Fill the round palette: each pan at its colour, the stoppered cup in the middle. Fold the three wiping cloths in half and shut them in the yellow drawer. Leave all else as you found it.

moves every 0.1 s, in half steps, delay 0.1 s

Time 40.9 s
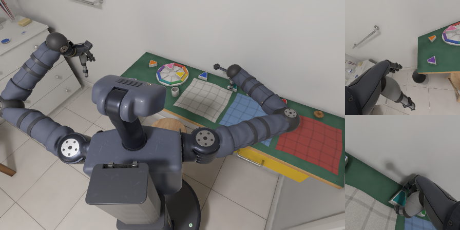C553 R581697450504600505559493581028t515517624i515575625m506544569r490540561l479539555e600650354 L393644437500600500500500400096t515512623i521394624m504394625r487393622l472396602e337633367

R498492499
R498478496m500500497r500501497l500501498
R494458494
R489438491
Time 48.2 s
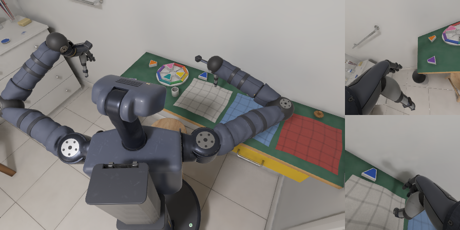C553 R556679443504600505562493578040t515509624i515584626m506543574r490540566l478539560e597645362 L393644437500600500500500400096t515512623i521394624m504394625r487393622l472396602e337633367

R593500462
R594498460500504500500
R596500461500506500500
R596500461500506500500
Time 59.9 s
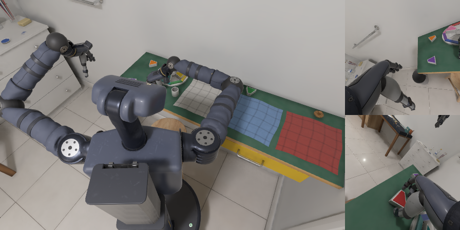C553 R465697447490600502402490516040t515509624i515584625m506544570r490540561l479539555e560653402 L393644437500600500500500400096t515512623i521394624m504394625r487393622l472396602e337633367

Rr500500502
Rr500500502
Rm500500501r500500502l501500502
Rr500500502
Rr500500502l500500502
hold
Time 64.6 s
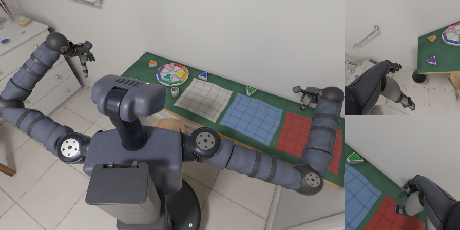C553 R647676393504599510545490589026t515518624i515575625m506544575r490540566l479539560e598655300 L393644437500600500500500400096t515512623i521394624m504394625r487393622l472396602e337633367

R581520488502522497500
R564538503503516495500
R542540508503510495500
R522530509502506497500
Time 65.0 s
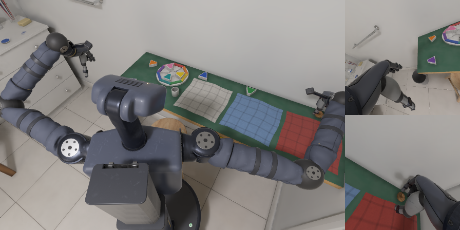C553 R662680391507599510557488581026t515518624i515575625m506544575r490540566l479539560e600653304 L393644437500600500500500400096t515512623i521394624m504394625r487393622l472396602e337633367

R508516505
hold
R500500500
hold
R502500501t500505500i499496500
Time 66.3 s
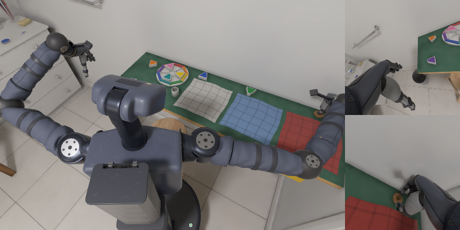C553 R673688394507599510561488578016t515525624i515569625m506543574r490540566l479539559e602652312 L393644437500600500500500400096t515512623i521394624m504394625r487393622l472396602e337633367

R516514505
R508512503
R502508501500500500500
R500502500
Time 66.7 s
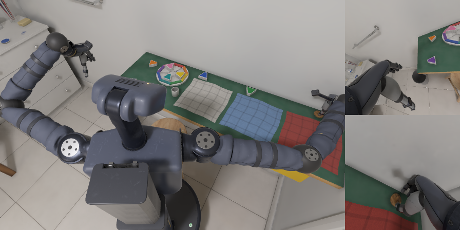C553 R677691395507599509562488578019t515523625i515571625m506543575r490540566l479539559e603652316 L393644437500600500500500400096t515512623i521394624m504394625r487393622l472396602e337633367

hold
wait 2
R500502500
R498506499
R498510499
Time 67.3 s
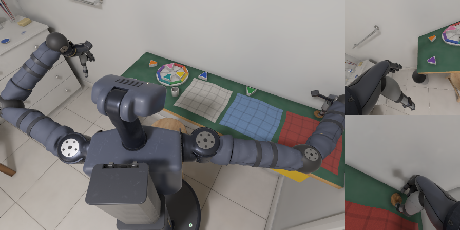C553 R677691395507599509562488578019t515523625i515571625m506543575r490540566l479539559e603652316 L393644437500600500500500400096t515512623i521394624m504394625r487393622l472396602e337633367

R500512500
R500512500
R500510500
R499508497
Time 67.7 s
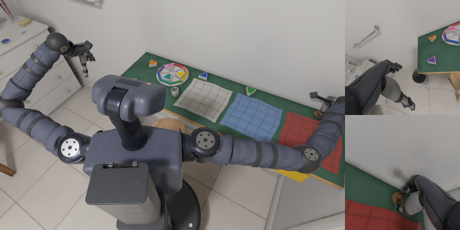C553 R677694395507599509562488578019t515523625i515571625m506543575r490540566l479539559e603652316 L393644437500600500500500400096t515512623i521394624m504394625r487393622l472396602e337633367

R499506497
R500504500
R500502500
hold
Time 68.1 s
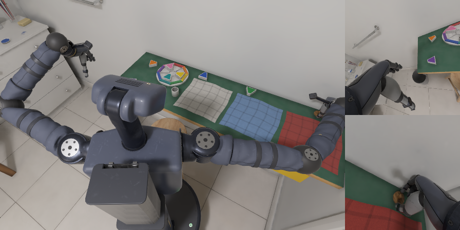C553 R677695395507599509562488578019t515523625i516571625m506543575r490540566l479539559e603652316 L393644437500600500500500400096t515512623i521394624m504394625r487393622l472396602e337633367

hold
Rt500503500
Rt500506500i500497501
hold
Rt500505500i500496500
Rt500505500i500493500
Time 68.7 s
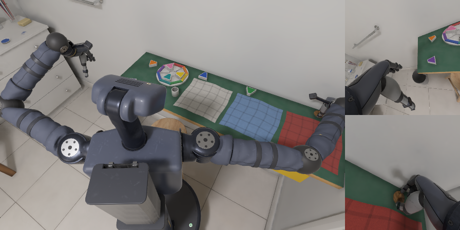C553 R677695395507599509562488578013t515528625i516569626m506543575r490540566l479539559e603652316 L393644437500600500500500400096t515512623i521394624m504394625r487393622l472396602e337633367

hold
Rt500505500i500494500
Rt500502499i500495499
Rt501510497i502488496m500500498r500500499l500500499
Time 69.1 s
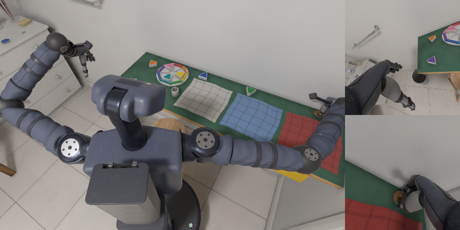C553 R677695395507599509562488578007t515532625i515564626m506543575r490540566l479539559e603652316 L393644437500600500500500400096t515512623i521394624m504394625r487393622l472396602e337633367

Rt502517494i503482493m500500497r500500497l500500497
Rt502520493i503479492m500500497
Ri503483493m500500497r500500497l501500497
Rm500500497r500500497
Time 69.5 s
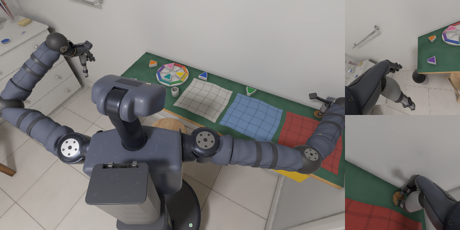C553 R676695395507599509562488578002t515535624i516560625m506544572r490540563l479539557e603652316 L393644437500600500500500400096t515512623i521394624m504394625r487393622l472396602e337633367

Ri503483494m500500497l501501498
Rm500500497r500500497l500500498
hold
R498488496i503482493m500500497r500501497l500500498e499508497
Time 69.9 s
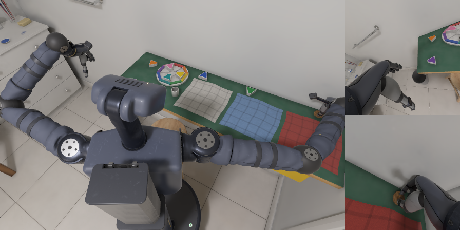C553 R676695395507599509562488578002t516535624i516560625m507544568r490540560l479539554e603652316 L393644437500600500500500400096t515512623i521394624m504394625r487393622l472396602e337633367

R493472489
R484446480m500500497l500501499
R474424474
R451428483500496500500m500501498r499501499l500501499
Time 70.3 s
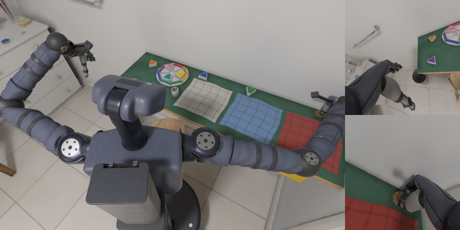C553 R675689393507599509562488578002t515535624i517560625m507544565r490541557l479540552e602653313 L393644437500600500500500400096t515512623i521394624m504394625r487393622l472396602e337633367

R425450502499494502500
R408472518499492502500
R401488525500492500500r500502499l500501499
R400498527500492500500e492506476
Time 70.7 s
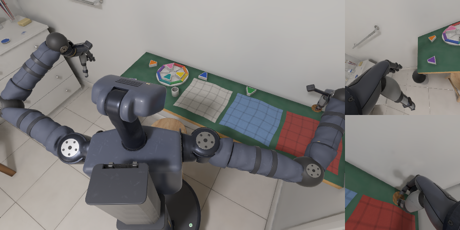C553 R663678392507599509560488579002t515535624i517560625m507545563r490541557l478541551e600653305 L393644437500600500500500400096t515512623i521394624m504394625r487393622l472396602e337633367

R401498530501492503500e493508481
R400498531501492503500e496502491
R399498528499492502500e496500491
R399496528499490502500
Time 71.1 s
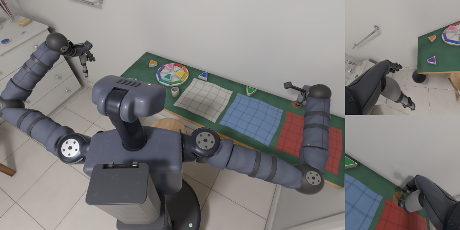C553 R639677398507599510555488583002t515535624i517560625m507545563r490543556l478542551e598654300 L393644437500600500500500400096t515512623i521394624m504394625r487393622l472396602e337633367

R401496530499490502500
R401498530500492500500
R401498530502492501500e506502520
R402498528501492503500t503517494
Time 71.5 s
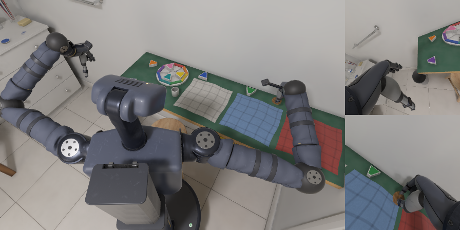C553 R620676404506599510550489586002t515535624i517560625m507545563r490543556l478542551e599653301 L393644437500600500500500400096t515512623i521394624m504394625r487393622l472396602e337633367

R402496528499490502500
R401498530500490500500
R401496530500492500500
R399496528499492502500
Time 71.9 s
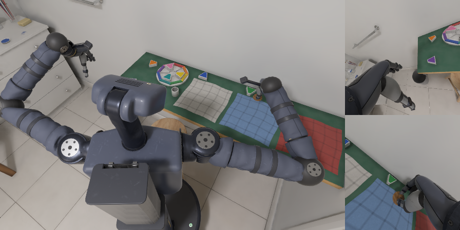C553 R596676411505599511543488589002t516535624i517560625m507545563r490543556l478542551e601652308 L393644437500600500500500400096t515512623i521394624m504394625r487393622l472396602e337633367

R399498528499492502500
R401498530500492500500
R402498528500492500500
R402496528500490500500
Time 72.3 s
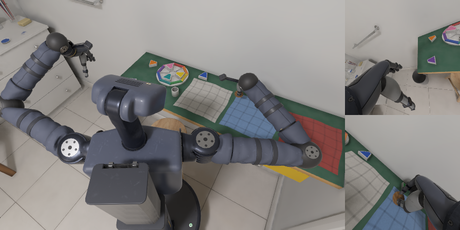C553 R574675417505599511538489592002t516535624i517560625m507545563r490543556l478542551e603649322 L393644437500600500500500400096t515512623i521394624m504394625r487393622l472396602e337633367

R401496530500490500500
R401496530499492502500
R399496528499492502500
R399498528500492500500e472480608
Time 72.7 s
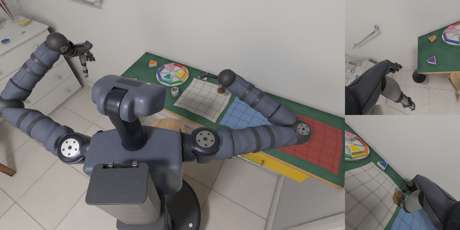C553 R552674423504599511532489594002t516535624i517560625m507545563r490543556l478542551e603648343 L393644437500600500500500400096t515512623i521394624m504394625r487393622l472396602e337633367

R400498527500492500500e463478607
R402494528500492500500e454482606
R401498530500490500500e447484602
R401498530502492501500
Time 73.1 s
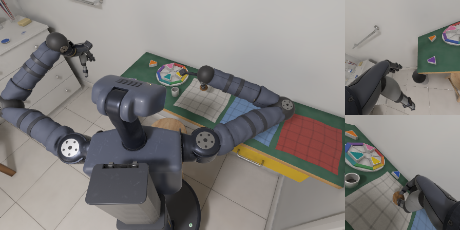C553 R531674429503599510527489596002t516535624i517560625m507545563r490543556l478542551e595644366 L393644437500600500500500400096t515512623i521394624m504394625r487393622l472396602e337633367

R402496528502492501500t504517493
R402496528500492500500
R402498528500492500500
R416514525500492500500
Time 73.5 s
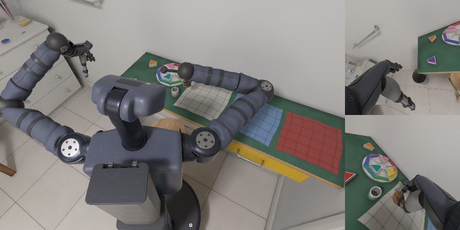C553 R512673434502599511521489597002t517535624i517560625m507545563r490543556l478542551e581641386 L393644437500600500500500400096t515512623i521394624m504394625r487393622l472396602e337633367

R437534517502494501500e451506540
R464542508
R487536501
R500524500t501517494
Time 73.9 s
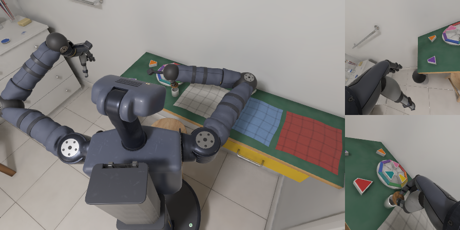C553 R495678439502599511517489598002t518535623i517560625m507545563r490543556l478542551e570642396 L393644437500600500500500400096t515512623i521394624m504394625r487393622l472396602e337633367

hold
hold
hold
R500500500496500502500
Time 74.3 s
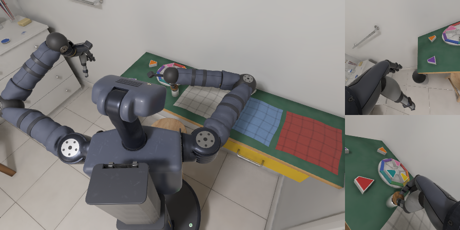C553 R495682439502599512517488598002t517535623i517560625m507545563r490543556l478542551e570644396 L393644437500600500500500400096t515512623i521394624m504394625r487393622l472396602e337633367

R502504504492500505500
R504506505490500505500
R504508505489500507500
R502506504491498506500
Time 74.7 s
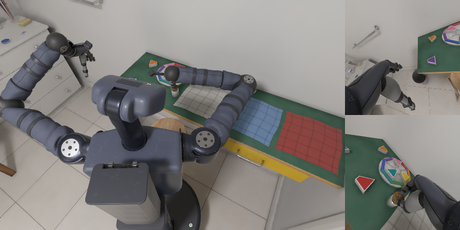C553 R495683439499600507517494598002t517535623i517560625m507545563r490543556l478542551e571645396 L393644437500600500500500400096t515512623i521394624m504394625r487393622l472396602e337633367

R503506502495500504500
R502502501496500502500
hold
R500500500500500500500
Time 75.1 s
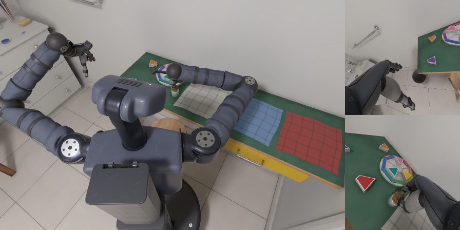C553 R495684440496600502517499599002t517535623i517560625m507545563r490543556l478542551e572646395 L393644437500600500500500400096t515512623i521394624m504394625r487393622l472396602e337633367

hold
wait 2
R500502500
R500504500
R500506500
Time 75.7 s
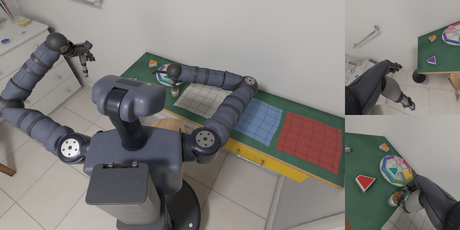C553 R495684440496600502517499599002t517535623i517560625m507545563r490543556l478542551e572646395 L393644437500600500500500400096t515512623i521394624m504394625r487393622l472396602e337633367

R501506498
R501504498
R500504500
R500506500
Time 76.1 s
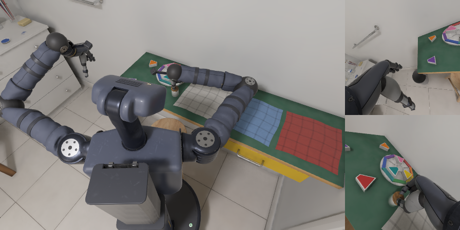C553 R496685440496600502517499599002t517535623i517560625m507545563r490543556l478542551e572646395 L393644437500600500500500400096t515512623i521394624m504394625r487393622l472396602e337633367

R500506500
R500504500t501517494
hold
hold
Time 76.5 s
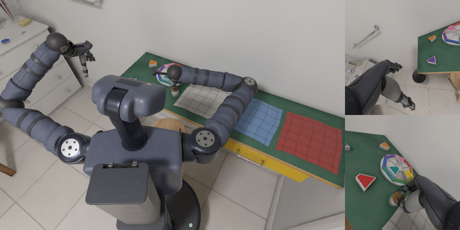C553 R496686440496600502517499599002t517535623i517560625m507545563r490543556l478542551e572647395 L393644437500600500500500400096t515512623i521394624m504394625r487393622l472396602e337633367

hold
R500502500
R500506500
R500510500
R498510499
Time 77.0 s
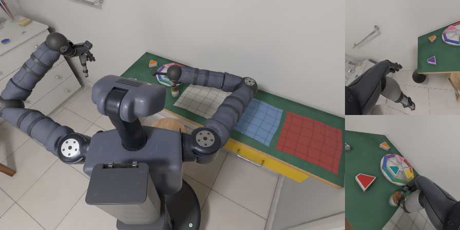C553 R495687440496600502517499599002t517535624i517560625m507545563r490543556l478542551e572647395 L393644437500600500500500400096t515512623i521394624m504394625r487393622l472396602e337633367

hold
R500512500
hold
R501510498
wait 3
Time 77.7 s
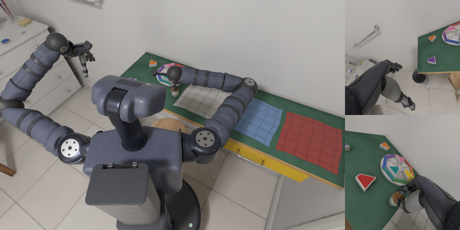C553 R495687440496600503517498599002t517535624i517560625m507545563r490543556l478542551e572648395 L393644437500600500500500400096t515512623i521394624m504394625r487393622l472396602e337633367

hold
R500504500t500509497i500491497
R500506500t501500500i500499500
Rt500498500i500501500
R501504498t500498500i500503500
Rt500497500i500504500
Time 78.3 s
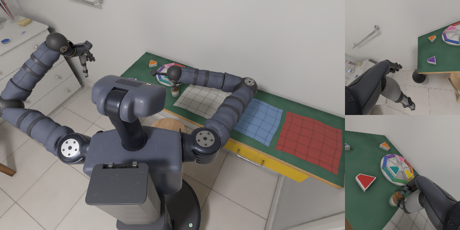C553 R495687440496600502517499599005t517533624i517561625m507545563r490543556l478542551e572648395 L393644437500600500500500400096t515512623i521394624m504394625r487393622l472396602e337633367

Rt500491500i500509500m500500502r500499502l500499501
Rt499484500i499515500m500500506r500496504l501498505
Rt499483500i499516500r500499505l500499504
R500504500t499492500i499512500m500500506r500499503l501498504
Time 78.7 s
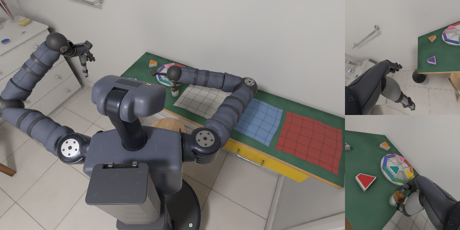C553 R495687440496600502517499599022t516522624i516573625m507545567r490540559l478540554e572648395 L393644437500600500500500400096t515512623i521394624m504394625r487393622l472396602e337633367

Rt499500501i498506500m500499505r500501504l501499504
Ri499498501m500499504l501500504
Ri500494501r500501503
Rm500500501r500500502
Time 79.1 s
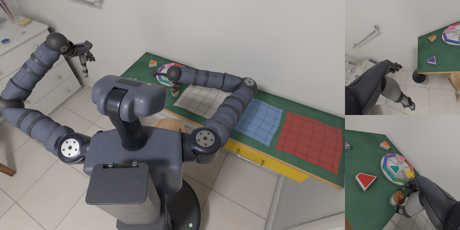C553 R495688440496600502517499599028t515518624i515579625m507544573r490541564l479539558e572648395 L393644437500600500500500400096t515512623i521394624m504394625r487393622l472396602e337633367

R500496500l500500501
R500486500498498499500r500499501
R500472500499498497500r500499501
R502454501499496494500
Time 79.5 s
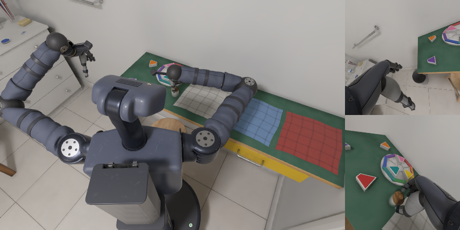C553 R495686440496600501516500599026t515519625i515575626m507544574r490541565l479539560e572647395 L393644437500600500500500400096t515512623i521394624m504394625r487393622l472396602e337633367

R507440507497494493500
R524440518496492495500
R539448525498492499500
R551458532500492500500
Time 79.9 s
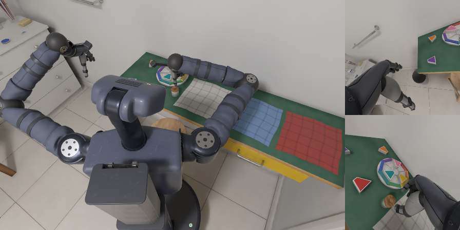C553 R499674442500600499511501599026t515519625i515575626m507544574r490540566l479539560e571642395 L393644437500600500500500400096t515512623i521394624m504394625r487393622l472396602e337633367

R556464535500490500500
R554468534500490500500e526490474
R553468536500492500500
R550468534500492500500
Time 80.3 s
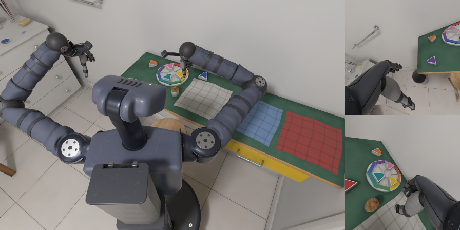C553 R510666450500600499504501600026t515519625i515575626m507544574r490540566l479539560e577640389 L393644437500600500500500400096t515512623i521394624m504394625r487393622l472396602e337633367

R546472529500492500500
R535480520
R522488514503498499500
R510494506503498499500
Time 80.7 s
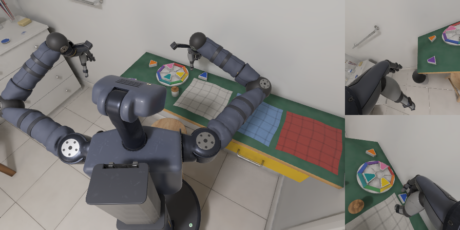C553 R519661455500600499500501600026t515519625i515575626m507544574r490540566l479539560e580639386 L393644437500600500500500400096t515512623i521394624m504394625r487393622l472396602e337633367

hold
hold
R500500500
hold
B500500494
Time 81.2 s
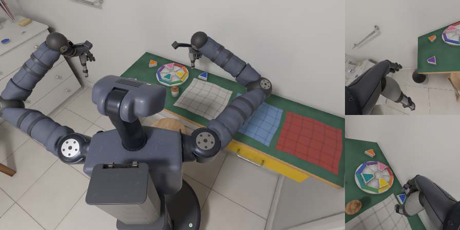C553 R520660456500600500499500600026t515519625i515575626m507544574r490540566l479539560e581639386 L393644437500600500500500400096t515512623i521394624m504394625r487393622l472396602e337633367

B500500485
B500500473
R503500499 L504500500 B500500462
R504500498 B500500452
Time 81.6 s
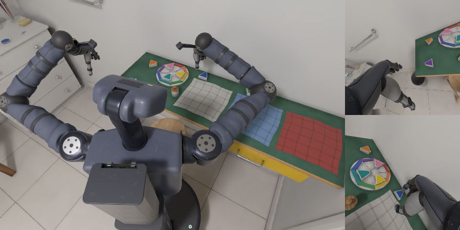C553 R527660453501600500505500600026t515519625i515575626m507544574r490540566l479539560e584639381 L400644441500600500495500400096t515512623i521394624m504394625r487393622l472396602e340633372

B500500444
L503498499 B500500436
B500500430
R503500499 B500500425
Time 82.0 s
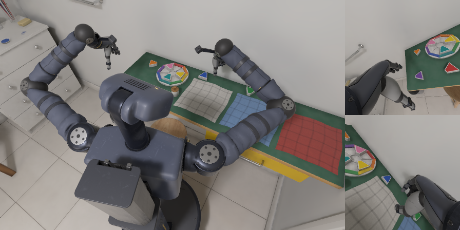C553 R551660439500600500522500597026t515519625i515575626m507544574r490540566l479539560e594639360 L424644450500600500477500403096t515512623i521394624m504394625r487393622l472396602e351633392

L502500501 B500500422
B500500421
B500500421
B500500422
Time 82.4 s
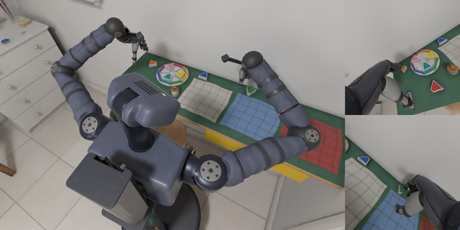C553 R579660416500600500544500590026t515519625i515575626m507544574r490540566l479539560e601639329 L458644456500600500455500411096t515512623i521394624m504394625r487393622l472396602e373633417

B500500425
B500500429
B500500436
B500500443
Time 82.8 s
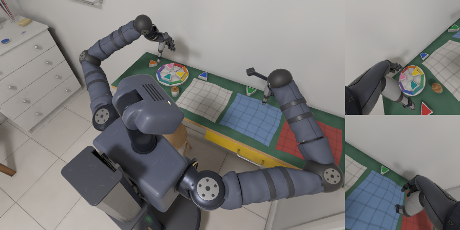C553 R599660388500600500563500578026t515519625i515575626m507544574r490540566l479539560e602639298 L490644454500600500437500423096t515512623i521394624m504394625r487393622l472396602e399633435

L497500501 B500500452
B500500461
R498498503 L497500501 B500500472
L497500501 B500500483
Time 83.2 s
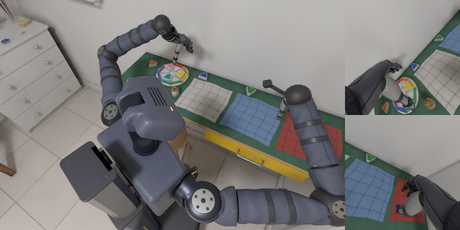C553 R608660369500600500573500568026t515519625i515575626m507544574r490540566l479539560e598639278 L509644449500600500427500432096t515512623i521394624m504394625r487393622l472396602e418633443

R498500503 L494500501
hold
hold
hold
